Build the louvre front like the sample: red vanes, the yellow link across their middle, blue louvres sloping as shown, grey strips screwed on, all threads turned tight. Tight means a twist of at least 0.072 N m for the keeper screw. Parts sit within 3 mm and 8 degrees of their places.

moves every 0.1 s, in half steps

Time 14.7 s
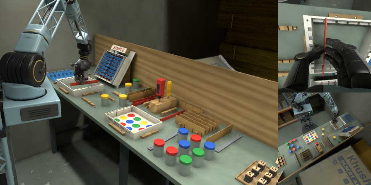C521 R398645661489599504435490575000t500488675i530509678m500510678r470510678e397494577

R502510500
R502512502
R500514502
R500514500
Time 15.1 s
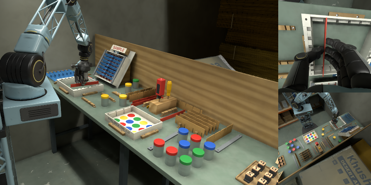C521 R398648661488599504435489575000t500488675i530509678m500510678r470510678e398496578

R500516498502500498500
R500518498504500496500
R498524496503500494500
R498524496506500495500
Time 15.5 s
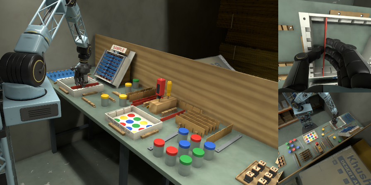C521 R398652661491599506435490575000t500488675i530510678m500510678r470510678e396497579

R498516498504500498500
hold
hold
hold
Rt500506498i500497499m500497499r500497499
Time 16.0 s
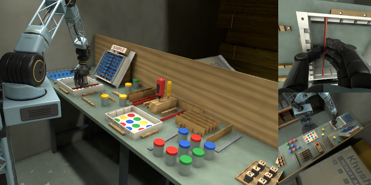C521 R398654660492599507435489575000t500488675i530510678m500510678r470510678e396498580

Rt500501500i500499500m500499500r500499500
Rt500499500i500501500m500501500r500501500
hold
Rt500499499i500501499m500501499r500501499
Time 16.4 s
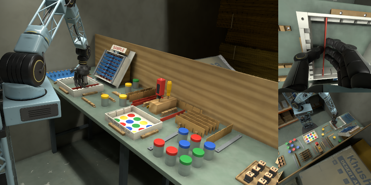C521 R398654660492599507435489575002t500486676i530511678m500511678r470511678e396498580

Ri500501500m500501500r500501500
Rt500495500i500505500m500505500r500505500
Rt500490500i500509500m500509500r500509500
Rt500488500i500511500m500511500r500511500
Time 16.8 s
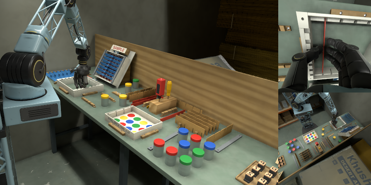C521 R398654660492599507435489575013t500481675i530517678m500517678r470517678e396498580

Rt500487500i500512500m500512500r500512500
R502500498t500484500i500512500m500512500r500512500
Rt500479500i500512500m500512500r500512500
Rt500477500i500510500m500510500r500510500
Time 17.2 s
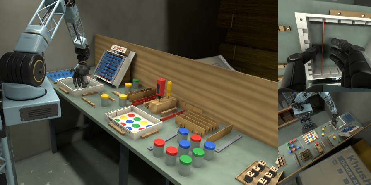C521 R397653661492599507435489575037t500471674i530531678m500531678r470531678e395497579

Rt500478501
Rt500479501
Rt500480502
R513504491t500480502
Rt500479503
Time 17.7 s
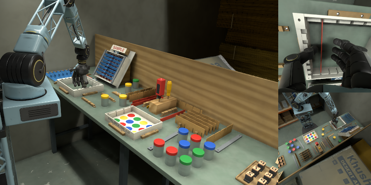C521 R396653662492599507434490575046t500466673i530535678m500535678r470535678e394498580

R513496489t500478503
R513482489t500478503
R515456489500500500500t500478503
R511426491
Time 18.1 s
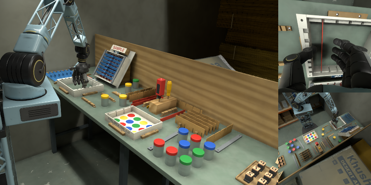C521 R397649661492599507435490575052t500461675i530535678m500535678r470535678e394495577

R507394493e492440453
R502368498t500502500e487432443
R498352500t500514499e486432437
R498346500t500516499
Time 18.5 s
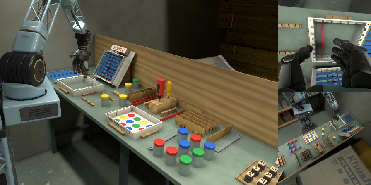C521 R398623660492599508435489575062t500450677i530535678m500535678r470535678e393481566

R517354488500504500500
R551374469500512498500t500506499
R592414447500522498500
R620460433502530498500
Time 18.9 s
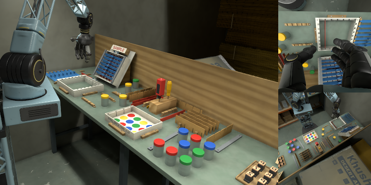C521 R408597654494599509441489580051t500461676i530536678m500535678r470535678e394468550

R634492426504534498500t500501500e528470451
R636500423504534498500e526476457
R633498422504534498500e528478459
R633500422504534498500e531482463
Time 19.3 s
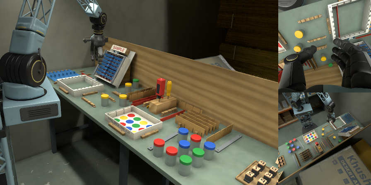C521 R436596639498599514463487592050t500462676i530536678m500535678r470535678e400463540

R635500421504534498500e533486467
R634500424506534497500e533490471
R634500424506534497500e536494475
R635500421504534498500e538498478
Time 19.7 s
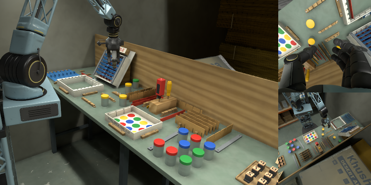C521 R465596622503598518487483598050t500462676i530536678m500535678r470535678e408460534

R634500424506534499500e541500482
R634500424506534499500
R634500424506532499500
R634500424506532499500
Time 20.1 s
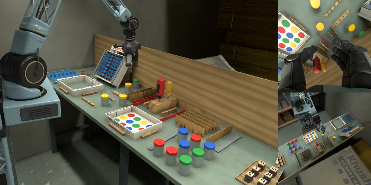C521 R494596606508598521511479597050t500462676i530536678m500535678r470535678e418461530

R634500424506534499500
R634500424508534499500e550516495
R634500424508534499500e554520497
R634500424508534499500
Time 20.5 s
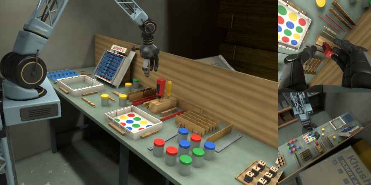C521 R522596590512596523535474590050t500462676i530536678m500535678r470535678e429464528

R632504424508532499500
R626514426506530499500
R603538442506526499500
R567572464504518500500
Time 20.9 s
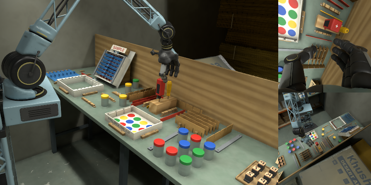C521 R549599574517595524554470579050t500462676i530536678m500535678r470535678e444471527

R533598483
R510610495502502498500e548542520
R498612500e546544518
R496614502
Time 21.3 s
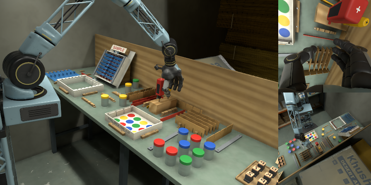C521 R553621572518595525557469576050t500462676i530536678m500535678r470535678e456481530

R496608502
R498600502
R498580500
R498556500
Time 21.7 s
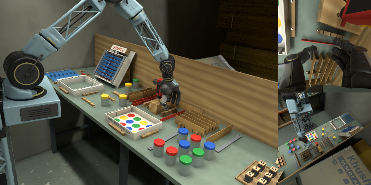C521 R553643572518595524557469576050t500462676i530536678m500535678r470535678e467491531

R498532500
hold
hold
hold
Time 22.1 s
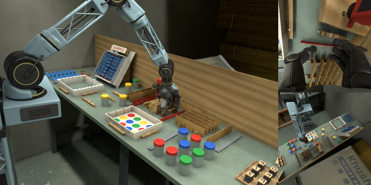C521 R553647572519595525557469576050t500462676i530536678m500535678r470535678e469493531

hold
hold
R498508498
R494516497
R494520497
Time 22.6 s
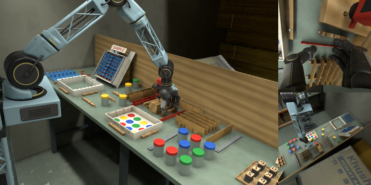C521 R552648572519595525557469576050t500462676i530536678m500535678r470535678e469493531

R498518498
R500516500
R500516500
R498514500
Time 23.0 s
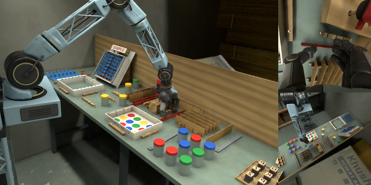C521 R552652572518595525557469576050t500463676i530536678m500535678r470535678e471495531

R498514500
hold
Rt500497501
Rt500496501
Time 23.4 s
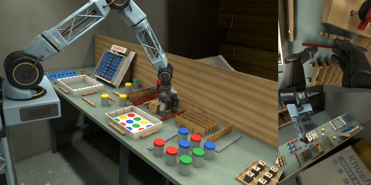C521 R552653571518595524557470577047t500465675i530536678m500535678r470535678e471496531

Rt500495502
R500510502t500494502
R494510497
R487510491t500493502
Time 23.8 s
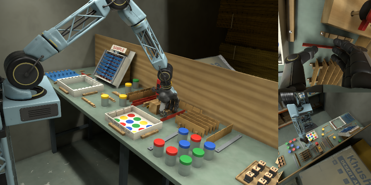C521 R551653571518595524557470577046t500467675i530536678m500535678r470535678e471496531

R478510482t500492503e506490477
R474510478t500490503e504488476
R476510480t500489503e506490475
R483510486t500488503e508494479
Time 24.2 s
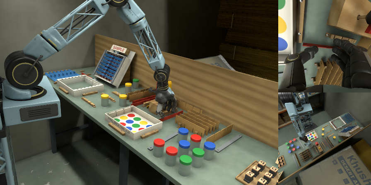C521 R547652567518595524557470576046t500467675i530536678m500535678r470535678e471493528

R491510491t500487503e509498485
Rt500487503e509504489
R498512500t500486502
hold
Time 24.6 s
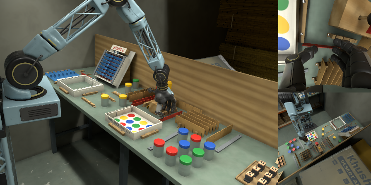C521 R546652566518595524557470577047t500466675i530536678m500535678r470535678e471492527

Rt500485502
Rt500485502
Rt500484502
hold
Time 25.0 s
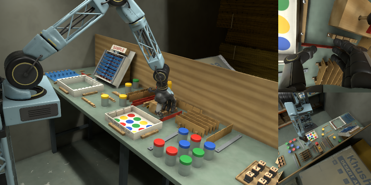C521 R546652566518595524557470577050t500462675i530536678m500535678r470535678e470492527

hold
hold
hold
hold
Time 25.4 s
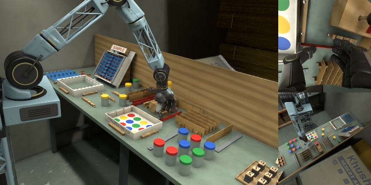C521 R546652566518596523557471577052t500460675i530536678m500535678r470535678e470492528

hold
R500504500504498498500t500499501i500497500m500497500r500497500
R500494500502492498500t500505500i500493500m500493500r500494500
R500494498500480498500t500510500i500490500m500490500r500490500
R498494496496466498500t500512500i500489500m500489500r500489500
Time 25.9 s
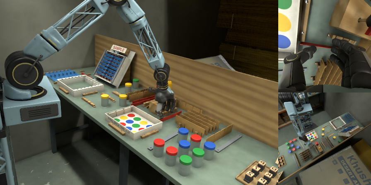C521 R546651566517596524551470581044t500463676i530530678m500530678r470530678e470491526

R499498492492456499500t500512500i500489500m500489500r500489500
R499498492492450499500t500512500i500495500m500495500r500495500e510506495
R497500494490446501500t500507500i500495500m500495500r500495500e510508497
R497500494490444499500t500505500
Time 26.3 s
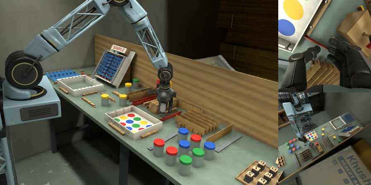C521 R545651565508597523519476595022t500476676i530521678m500521678r470521678e472492524

R497500492490446499500t500501499i500499500m500499500r500499500
R497498492490446499500t500506498i500497499m500497499r500497499
R495500494488446501500t500503500i500499500m500499500r500499500
R497500494488446501500t500504499i500498499m500498499r500498499e505512510
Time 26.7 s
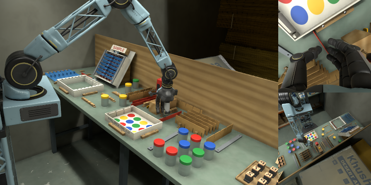C521 R544651563501599517479483596015t500480675i530518677m500518677r470518677e475494523

R497500494490446499500t500507498i500496499m500496499r500496499
R496500496490448499500t500499500i500501500m500501500r500501500
R496500496492454499500t500502499i500499500m500499500r500499500
R498502498492462501500t500497502i500502501m500502501r500502501
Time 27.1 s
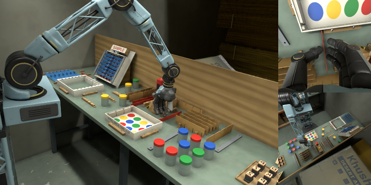C521 R543651562496599509444490582012t500482674i530517677m500517677r470517677e476496523

R500504496494474501500
R500508498496486500500
R500508498
hold
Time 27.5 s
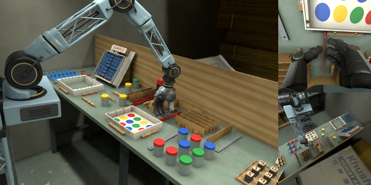C521 R543652562495600506434492575014t500480676i530518678m500518678r470518678e476497524

hold
hold
hold
R496510500
R494520501
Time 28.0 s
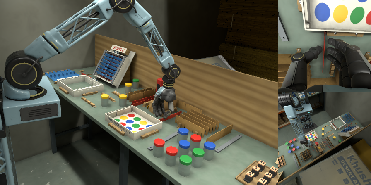C521 R543653562495600506434492575015t500480676i530518678m500518678r470518678e477497524

R496528500502502498500
R498528500
R498526500500500500500
R500522500
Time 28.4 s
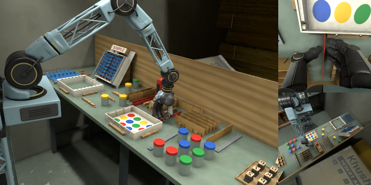C521 R542659562495600506435492575015t500480676i530518678m500518678r470518678e479500525

Re503508508
R500504498
hold
hold
Rt500502500i500499500m500499500r500499500
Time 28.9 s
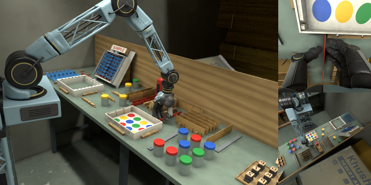C521 R542660562495600506435492575014t500480676i530518678m500518678r470518678e479502526

Rt500505500i500496500m500496500r500496500
Rt500505500
Rt500505500i500495500m500496500r500496500
Rt500505500i500495500m500496500r500496500
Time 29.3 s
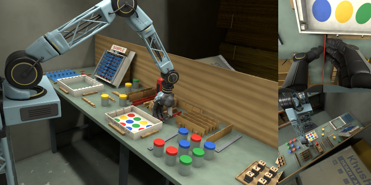C521 R542660562495600506435492575005t500485676i530515678m500514678r470514678e479502526

Rt500505500i500495500m500496500r500496500
Rt500505500i500494500m500495500r500496500
Rt500501500i500494500m500495500r500495500
Rt500503498i500498499m500499499r500499499
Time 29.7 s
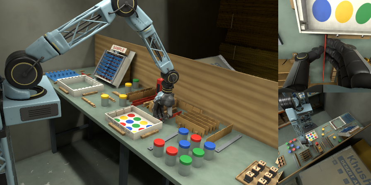C521 R542660562495600506435492575000t500488677i530511679m500511679r470511678e479502526

Rt500509496i500497498m500497498r500497498
Rt500514493i500495496m500495497r500496497
Rt500510496i500496498m500496499r500497499
Ri500495498m500496498r500496499
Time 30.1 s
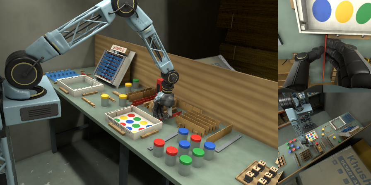C521 R542660562495600506435492575000t500489676i530511678m500511678r470511678e479502526

hold
Rm500495498
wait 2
R500482500
R500460500
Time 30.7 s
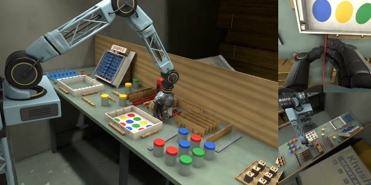C521 R542659562495600506435492575000t500489676i530511678m500511678r470511678e479501526

R498430500
R498408500
R500384500t500510496r500495498e450436482
R502368500t500511495i500495498m500494498r500494498e444432481
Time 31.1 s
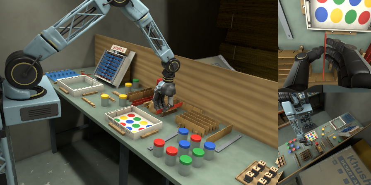C521 R542641562496600506435492575000t500489676i530511678m500511678r470511678e471490522

R500360500t500512495i500494498e442434477
R500360500t500513494m500493497r500493497e443438475
R494362503e444444477
R483368510
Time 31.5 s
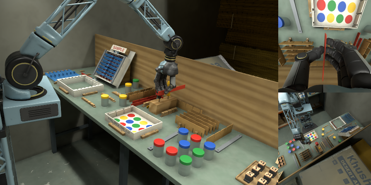C521 R542611562496600507435492575000t500489676i530511678m500511678r470510678e458476517

R449400533
R415438556
R390474570498500502500
R382492573t500510495m500494498r500495498
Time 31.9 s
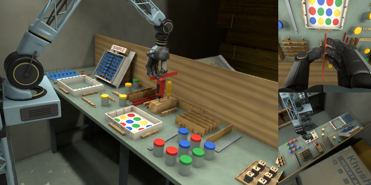C521 R526596572495600506435492575000t500489676i530511678m500511678r470510678e444466517

R382500573498500502500t500508496i500495498m500496498r500496498
R382500575
R382500575e444482521
R382498573e446486523
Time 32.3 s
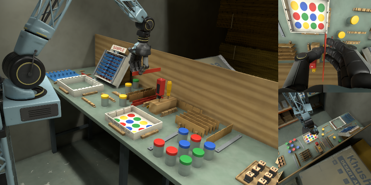C521 R501596588495600505435493575000t500489675i530511678m500511677r470511677e432462521

R382498573
R382500573498500502500
R382500573t500510496m500495498r500495498
R382500575t500509497m500495499
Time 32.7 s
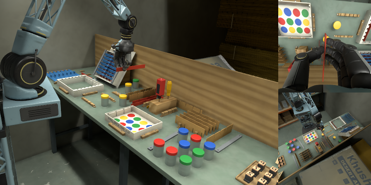C521 R475596603494600504435493576000t500489675i530511678m500511677r470511677e422460525

R382498573
R382498573500500502500t500509496
R382500573t500511495m500494498
R382500573t500509496m500495498e461508534
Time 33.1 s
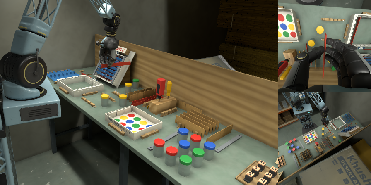C521 R450596619494600504435493576000t500489676i530511678m500511678r470511677e414460531

R382500573500498502500e459510538
R380500573t500511495m500494498
R382500573500500502500t500509496m500495498
R382500573
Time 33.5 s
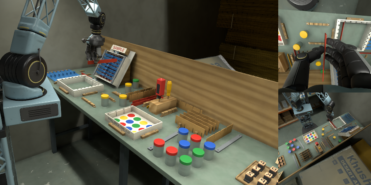C521 R425596635493600503435493575000t500489676i530511678m500511678r470511677e406463539

R382498573500500502500
R382500573t500511495m500494498
R384500573500500502500t500509496m500495498e456526548
R386506571t500510496
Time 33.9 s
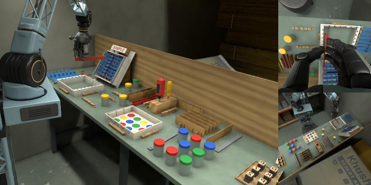C521 R400596651492600502435493575000t500489676i530511678m500511678r470511677e397468549

R401532561t500509496
R422564547t500510495
R456590528t500511495i500494498m500494497r500494498
R485606509502500502500t500513494m500493497
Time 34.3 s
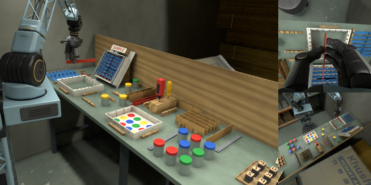C521 R383608661492600502435494575000t500489676i530511678m500511678r470511677e391477562

R500614500
R506614497t500512494
R504608498r500493497e500548544
R502596498
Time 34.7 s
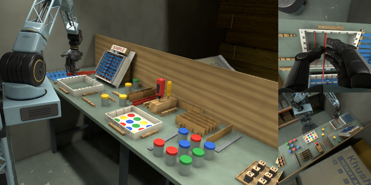C521 R382629662492600502435493575000t500489675i530511678m500511678r470511678e392487572

R502570498
R502544498
R502520498
Rt500508497i500495498m500495498r500496499
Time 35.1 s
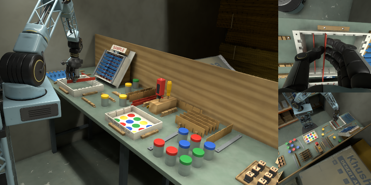C521 R382643661492600503435493575000t500489675i530511678m500511678r470510677e392493576

hold
hold
R500500500i500496498r500495498
hold
hold
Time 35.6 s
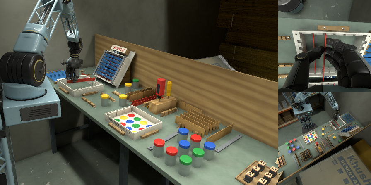C521 R383643661492600503435492575000t500489676i530511678m500511678r470511678e392493576

hold
R506506499500500502500
R510512501
R508514501
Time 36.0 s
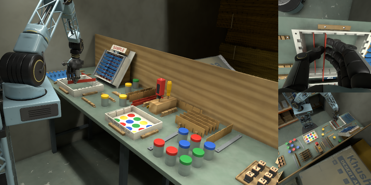C521 R384645662491600503435492575000t500489676i530511678m500511678r470511678e394494577

R502512502
R502512500
R504512500
R502512500
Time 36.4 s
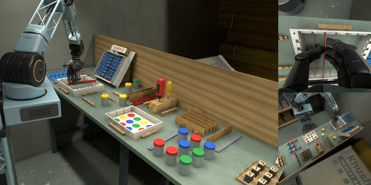C521 R384647662491600503435492575000t500489676i530511678m500511678r470511678e394496578

R498514500
R498518498502502498500
R498522496504500496500
R498530496506500495500
